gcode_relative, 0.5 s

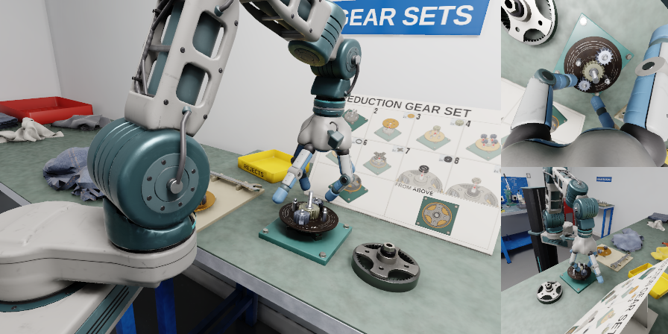R 377 -383 98, 0 1 -100, 60 80 1, 42, tips 0 -30 157, 124 0 138, 0 31 157, -124 0 138. Base. Camera -241 -349 371, 92 17 -36, 20 -98 4

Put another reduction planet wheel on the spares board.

G91 G1 X0.3 Y-0.6 Z-23.8 A0.0 B0.0 C0.0 S33.9
M100 (thumb) 0.0 3.8 0.0
M100 (middle) 0.0 -3.7 0.1
